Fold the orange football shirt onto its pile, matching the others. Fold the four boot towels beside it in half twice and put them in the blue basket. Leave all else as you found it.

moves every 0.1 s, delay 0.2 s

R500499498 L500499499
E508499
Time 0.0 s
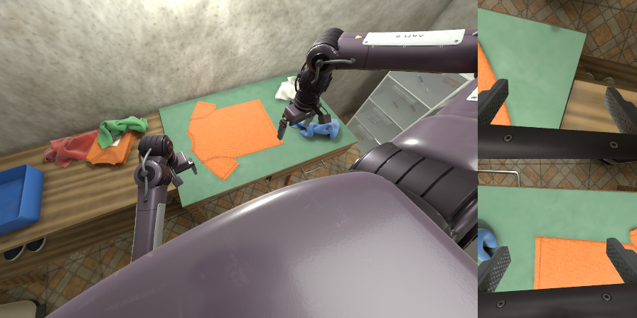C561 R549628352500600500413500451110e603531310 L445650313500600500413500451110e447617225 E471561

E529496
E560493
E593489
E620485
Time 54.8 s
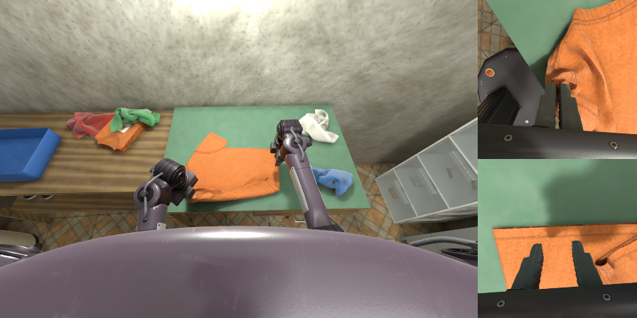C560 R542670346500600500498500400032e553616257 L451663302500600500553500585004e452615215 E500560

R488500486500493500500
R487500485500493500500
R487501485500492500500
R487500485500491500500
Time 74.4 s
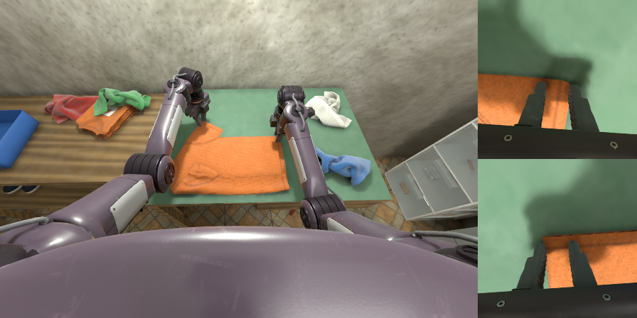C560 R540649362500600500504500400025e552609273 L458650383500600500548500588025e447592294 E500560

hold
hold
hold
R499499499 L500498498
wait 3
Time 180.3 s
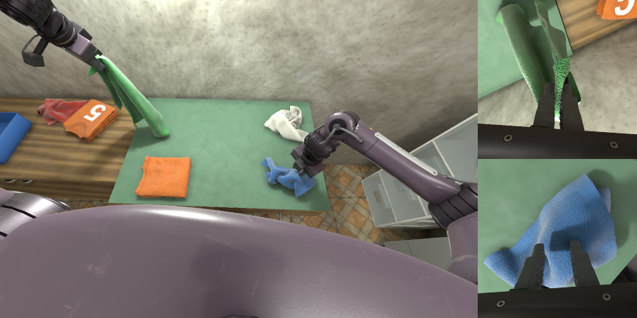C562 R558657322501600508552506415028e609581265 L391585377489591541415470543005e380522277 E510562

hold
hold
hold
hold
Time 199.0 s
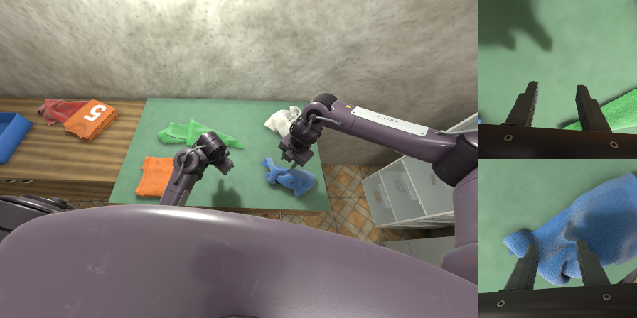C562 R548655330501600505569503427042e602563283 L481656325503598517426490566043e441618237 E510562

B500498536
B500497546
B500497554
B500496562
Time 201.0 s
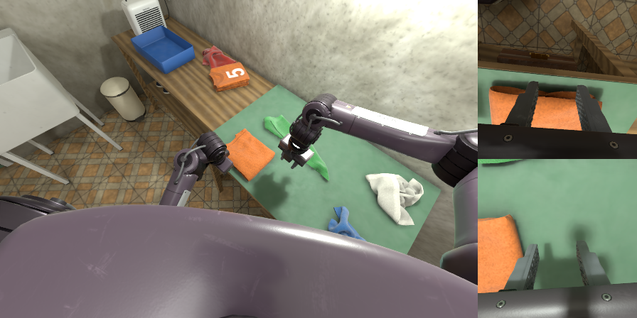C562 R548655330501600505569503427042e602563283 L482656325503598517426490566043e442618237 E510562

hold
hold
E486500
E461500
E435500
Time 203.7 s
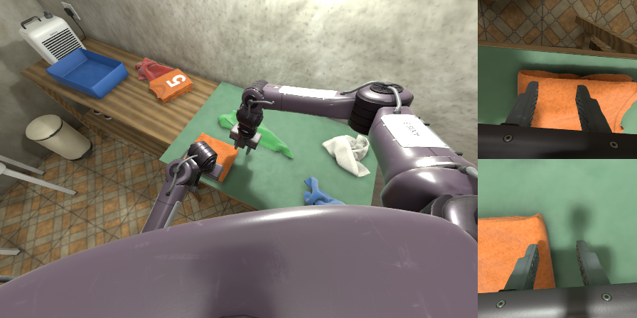C562 R501661348488599501589511456042e571567316 L472661320492598515410486542043e438618233 E490562

R491503504499500503500 L516503504500501501500
R492503504 L514502504500501501500
R493503503500500502500 L510502503
R496501501 L506501501
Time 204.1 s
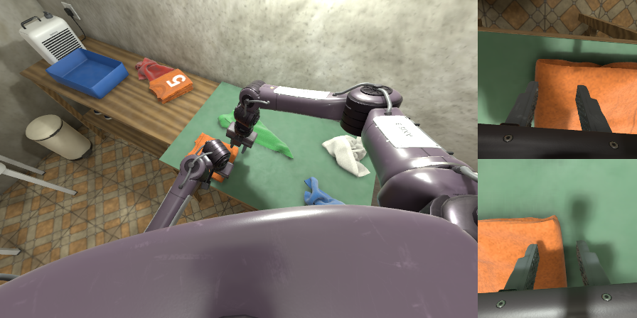C562 R496663351483599499589515457042e568569316 L480663323490598515411484543043e438618239 E490562

hold
hold
R500499499
R500500499500500500506 L499500499500500500505
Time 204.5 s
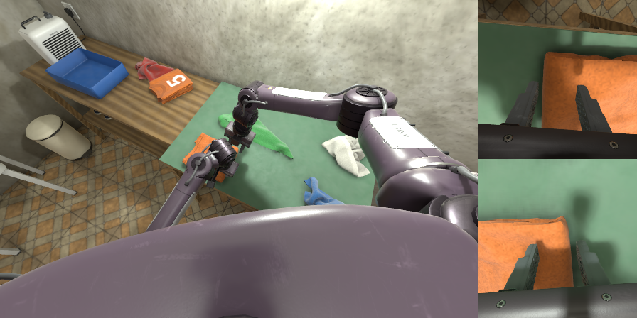C562 R495664351482598499589516457042e567569316 L482664323490598515411484543043e439617240 E490562

R499503499 L499503499
R499506498 L500506499
R499509498 L500509498
R500510498 L499511498500501500500
R500511498 L498512498
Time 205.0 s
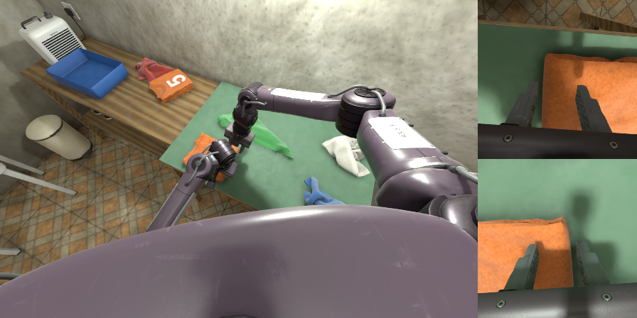C562 R495666351482598499589516457048e566570316 L482666323490598515411484543046e438617240 E490562

R499512499 L498512498500500500500
R499512498 L499512498
R499510498 L500511498500500500500
R499509498 L499509498
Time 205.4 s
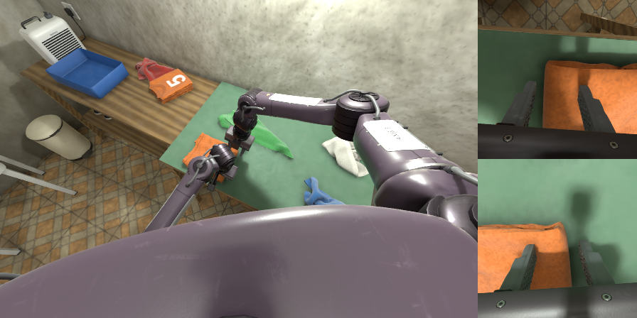C562 R495671351482598499589516457048e564573315 L481671322490598515411484543048e436617240 E490562

R499507499 L499507499
R500504499 L499504499
hold
hold
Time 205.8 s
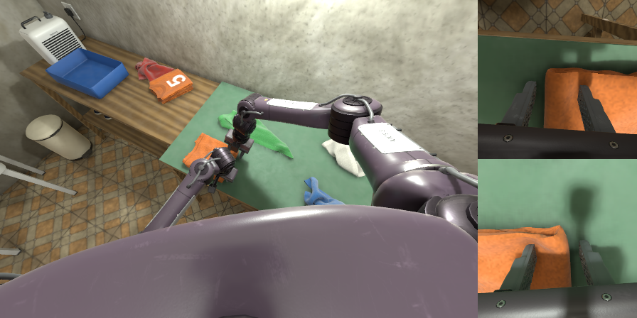C562 R495675351482598499589516457048e563574315 L481675322490598515411484544048e435617241 E490562

hold
L500500499
hold
L501501499
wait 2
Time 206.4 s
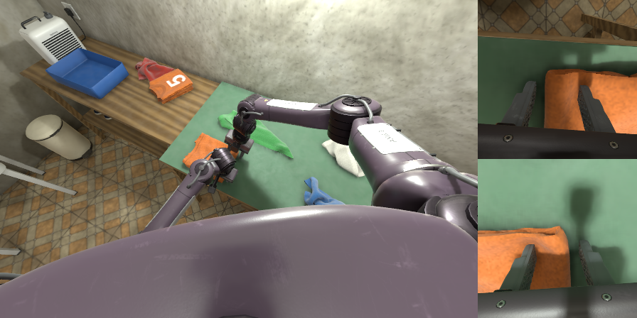C562 R495675351482598499589516457048e563574315 L481675322490598515411484544048e435617241 E490562

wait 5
R500500499 L500501499
L500502499
R500501498 L499502500
L499502500
R500501499
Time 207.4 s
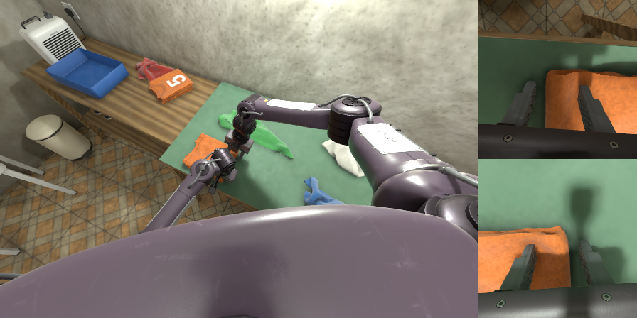C562 R495675351482598499589516457048e563574315 L481676322490598515411484544048e435617241 E490562

R499500500500500500492 L499502500500500500492
R498500500 L498502500
R497499501500500500484 L497502501500500500484
R497499501 L495502501
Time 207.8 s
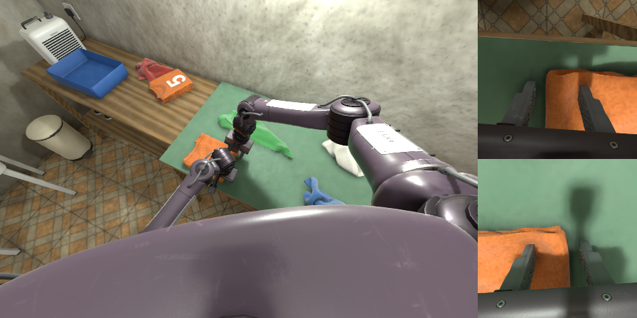C562 R494676351482598499589516457048e563575315 L481676323490598514412485544048e436617241 E490562

R497500500500500499490 L495501502501499501476
R497500500 L494501502
R497500500500500500490 L494501502500500500468
R497501500 L497500500
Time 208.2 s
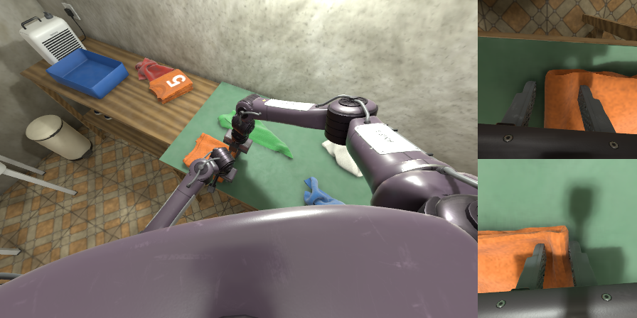C562 R493676351482598499589515457025e561575315 L479676323489598514411484543034e435617242 E490562

R497501500500500500492 L498501499500500500490
R496501500 L498502500
R497501500 L497503500500500500495
R497501500 L497503500500500499495
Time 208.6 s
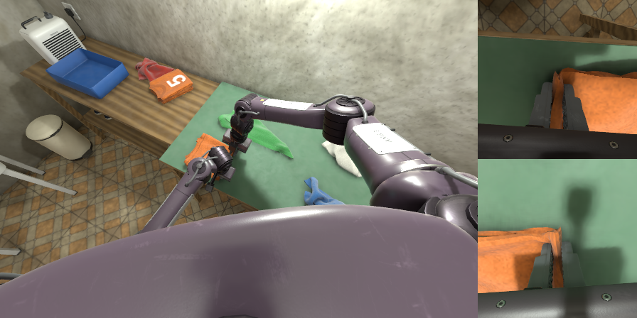C562 R492675352482598499589516457008e559575315 L478676324489598515411484544011e435617242 E490562

R496501501 L497502500
hold
hold
hold
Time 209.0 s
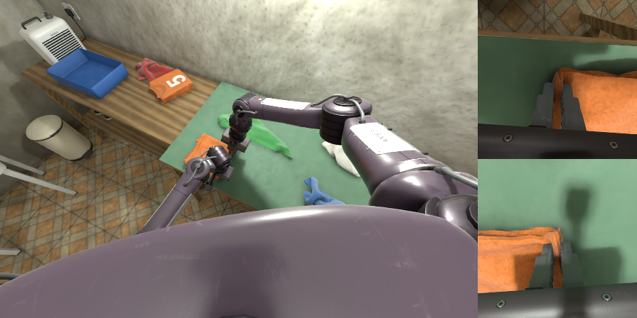C562 R491675353482598499589515457008e558574316 L477675325490598515411485544008e435617241 E490562

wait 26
R497498500500500501500 L497499500500500501500
R496494501500500502500 L495495500500500502500
R495490501501500502500 L494491501501500502500
R495487501502500502500 L494488501501500503500
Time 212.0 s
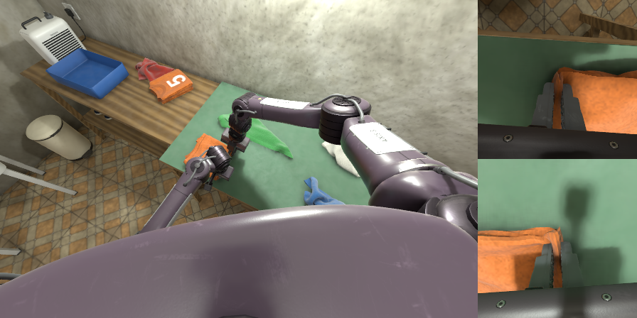C562 R490674353481598499589516457008e558574315 L477674325489598515411484544008e435617241 E490562

R494486502502500503500 L494486501501500503500
R493485503501500503500 L494485502502500503500
R492486503502500504500 L493486503502500504500
R492486503502500505500 L491486504502500505500
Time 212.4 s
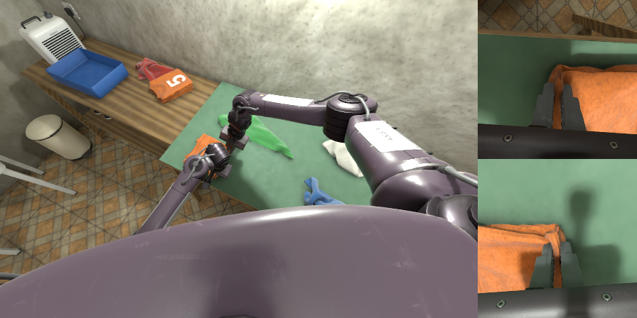C562 R488669353478598501588520457008e561572316 L475670325486598516412480543008e433617241 E490562

R491487503502500505500 L490487504503500505500
R490487504503500505500 L490487504503500505500
R490489504503500504500 L490489504502500504500
R491490504502500504500 L490490503502500504500
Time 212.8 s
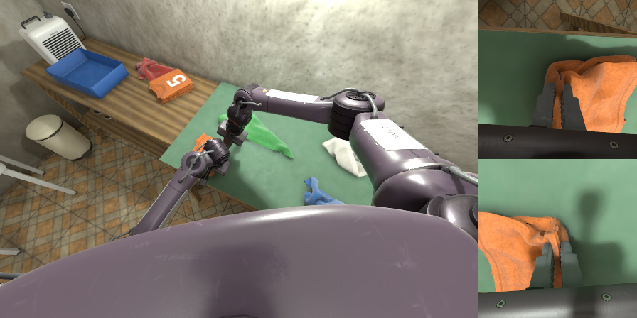C562 R484664355472596503587527458008e564571316 L471664327479596520414472542008e430616244 E490562

R491491503502500504500 L491491503502500504500
R493493503502500503500 L493493503501500503500
R496496501 L496496501501500502500
hold
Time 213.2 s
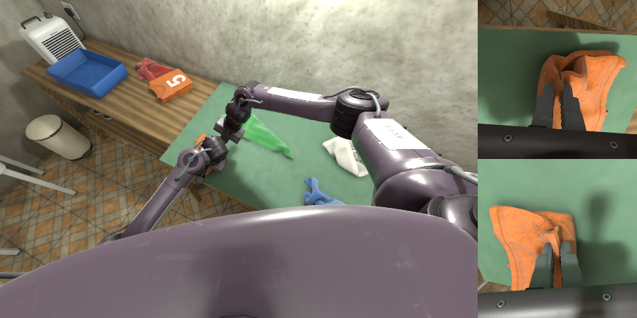C562 R480660357466594507585534459008e565571316 L467660329474594522415466542008e428615245 E490562

L499500499
hold
hold
hold
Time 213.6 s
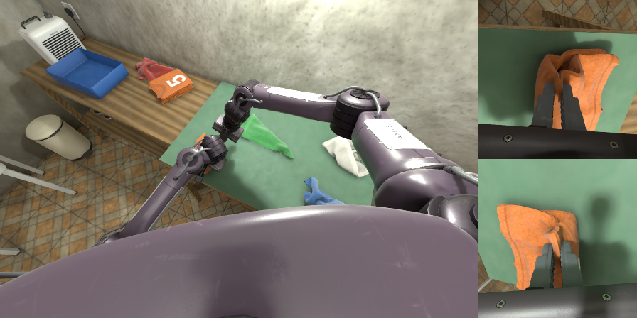C562 R480659357465594507585534459008e564571316 L466659330473593523416465541008e427614246 E490562

hold
R501500499
L500499499
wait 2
R500497499 L500498499
R500493499e497493501 L500493499e502494502
R500486499e497486501 L500486499e502486502
R500480499e497481500 L500480499e501480502
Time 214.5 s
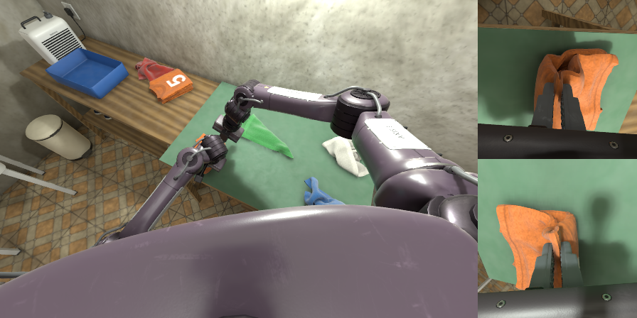C562 R480659357466594507585534459008e565571316 L466659330473593523416465541008e428615245 E490562

R500475499e498479500 L500476498e501479501
R500474499e498478501 L500475498e502479501
R500476499e498478501 L500476499e502479502
R500478499e498479500 L500478499e501479502
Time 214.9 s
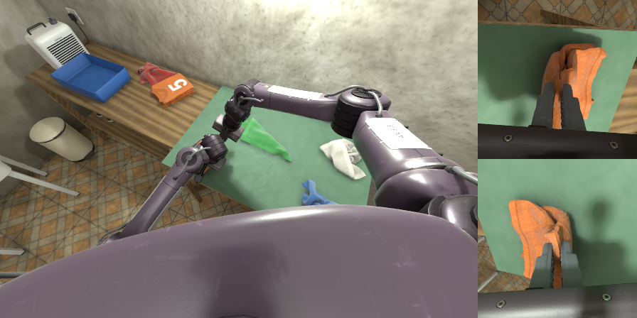C562 R480658358465594507585534459008e565570316 L466658330473593523416465541008e428615245 E490562

R500479499e497480500 L500479499e501479502
R500480498e497480500 L500480499e500479502
R500479498e498480500 L500479499e501479502
R500479499e497480500 L500480499e501479502
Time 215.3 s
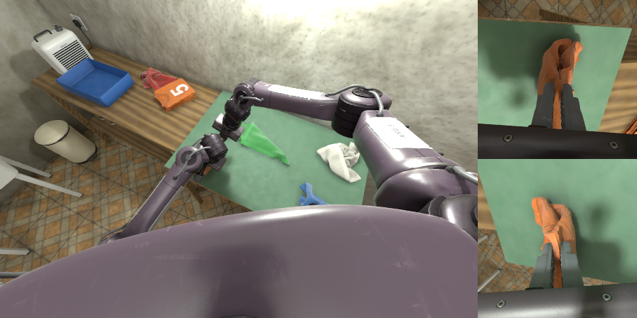C562 R480658357465594507585534459008e565571316 L466658330473593523416465541008e428616245 E490562

R500478499e497479500 L500479499e501479502
R500479499e497480500 L500479499e500479502
R500479499e497480500 L500479499e500479502
R500482499e497481500 L499482499e500479502
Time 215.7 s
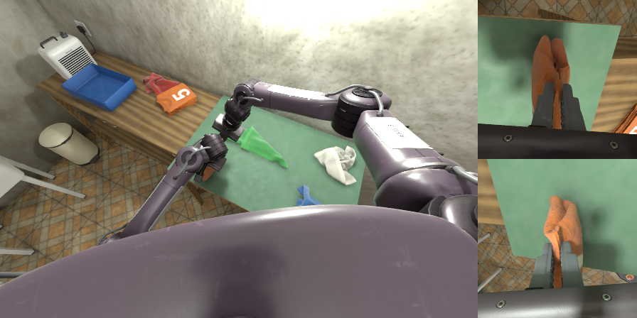C562 R480658358465594507585534459008e565570316 L466658330473593523416465541008e428615245 E490562

R500488499e496485500 L499488499e499481502
R500495498 L500494499e499490502
L500498499
hold
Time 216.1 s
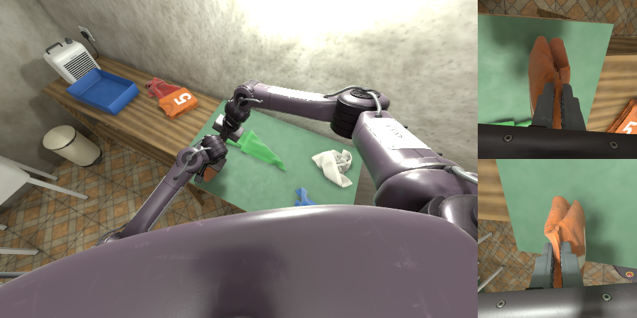C562 R480660357465594507585534459008e564571316 L466660330473593523416465541008e428615246 E490562

R501498500
hold
hold
hold
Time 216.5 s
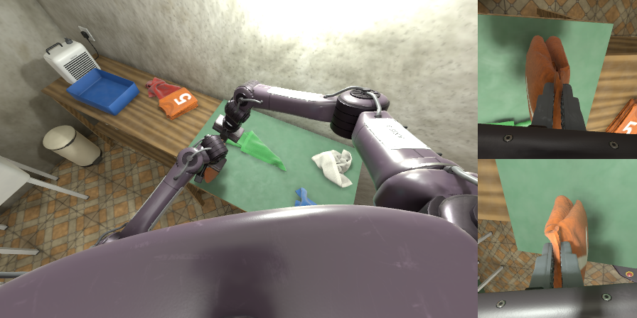C562 R480659357465594507585534459008e564571316 L466659330473593523416465541008e428615245 E490562

hold
hold
hold
hold
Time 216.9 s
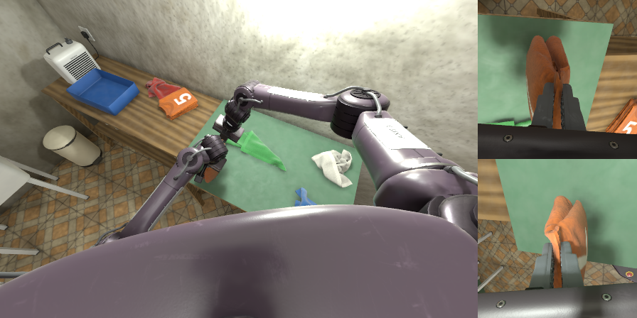C562 R480659357465594507585534459008e565570316 L466659330473593523416465541008e428615245 E490562

hold
hold
hold
hold
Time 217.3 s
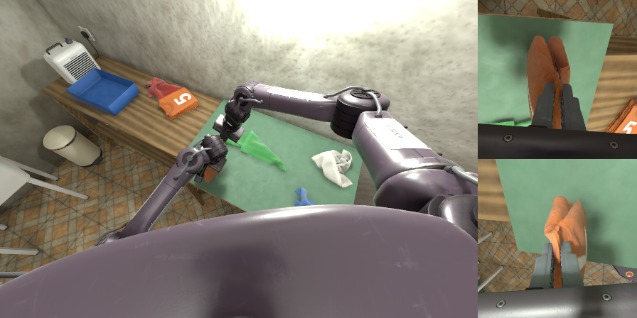C562 R480659357465594507585534459008e565570316 L466659330473593523416465541008e428615246 E490562

hold
hold
hold
R501497498500503501500 L498497499500502501500
R501495497501506501500 L496495499501505501500
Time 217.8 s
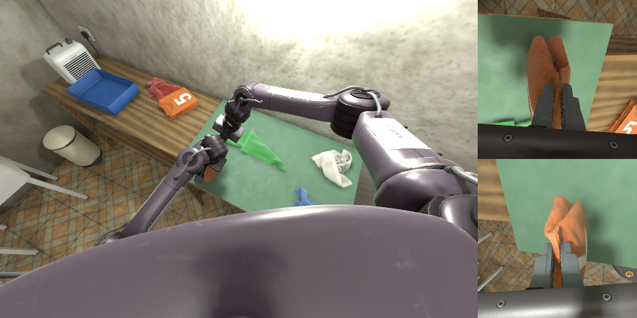C562 R480659357465594507585534459008e565570316 L466659330473593523416465541008e428615245 E490562

R502494496501507501500 L495494500501508501500
R502493495501508502500 L494494500501509502500
R502493495501509502500 L493493501502509502500
R502493495502510502500 L493493501502510502500
